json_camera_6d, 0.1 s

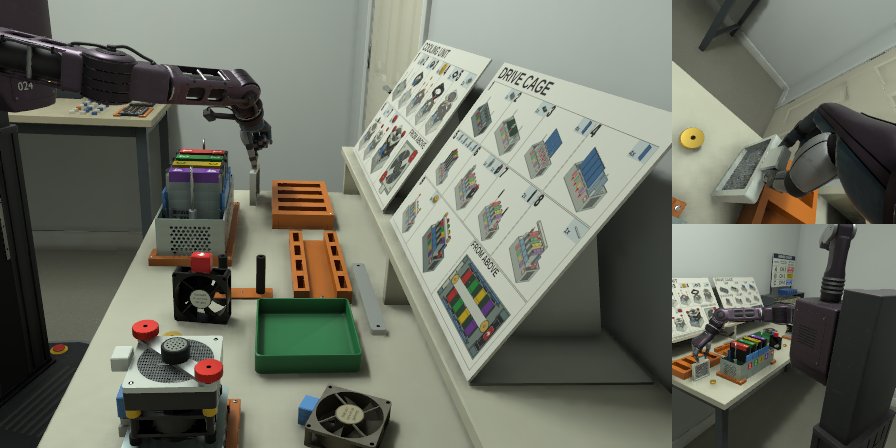R -188 -148 1313, 11 92 37, -1 -37 93, 14, tips 13 20 104, 13 57 105, 6 37 58, -8 34 52, -17 33 47. Base. Camera 458, 6 -93 -37
{"arm": {"position": [-0.188, -0.148, 1.313], "rotation": [-0.994, 0.110, 0.029, -0.013, -0.368, 0.930], "gripper": 0.014, "thumb": [0.013, 0.020, 0.104], "index": [0.013, 0.057, 0.105], "middle": [0.006, 0.037, 0.058], "ring": [-0.008, 0.034, 0.052], "little": [-0.017, 0.033, 0.047]}, "base": [0.000, 0.000, 0.000]}

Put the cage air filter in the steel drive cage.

{"arm": {"position": [-0.187, -0.172, 1.303], "rotation": [-0.994, 0.106, 0.037, -0.005, -0.368, 0.930], "gripper": 0.000, "thumb": [0.014, 0.030, 0.102], "index": [0.014, 0.049, 0.103], "middle": [0.006, 0.037, 0.056], "ring": [-0.008, 0.034, 0.051], "little": [-0.017, 0.033, 0.046]}, "base": [0.000, 0.000, 0.000]}
